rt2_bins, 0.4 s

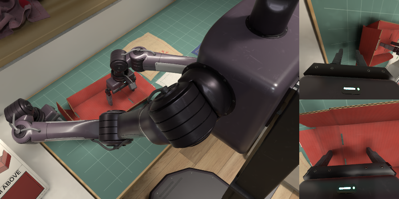R 506 -6 15, 1 0 -100, 11 99 0, 110. L 542 286 56, -5 -44 -90, -10 -89 44, 40. Base. Camera -75 503 979, 39 -47 -79, -74 -67 3

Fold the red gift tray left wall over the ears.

0 128 128 128 128 128 128 0 128 127 127 129 128 128 163 128 128 128
